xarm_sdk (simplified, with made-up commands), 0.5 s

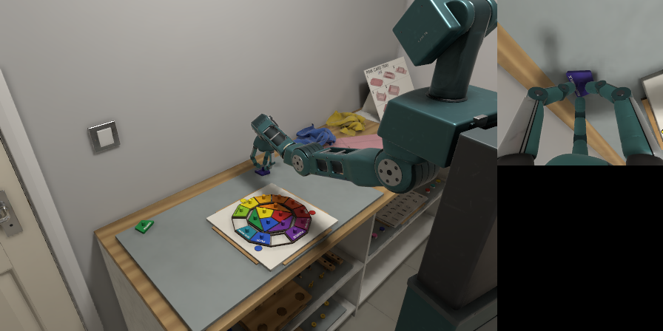R 740 1 53, 16 3 -99, -65 76 -8, 20, tips 0 -18 153, 16 9 152, -16 9 153. Base. Camera -357 595 785, 78 -37 -51, -45 -89 -4
arm.set_servo_cartesian([740.3, 1.0, 53.2, -175.2, 7.7, -138.6])
arm.set_gripper_position(117)
arm.move_thumb(0.0, -18.0, 152.6)
arm.move_index(16.4, 9.5, 152.5)
arm.move_middle(-15.9, 9.2, 152.5)
base.move(0.0, 0.0, 0.0)

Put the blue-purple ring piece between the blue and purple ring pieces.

arm.set_servo_cartesian([740.8, 1.4, 40.3, -175.1, 7.9, -138.6])
arm.set_gripper_position(0)
arm.move_thumb(0.0, -9.6, 152.7)
arm.move_index(9.4, 5.3, 152.6)
arm.move_middle(-8.2, 4.6, 152.6)
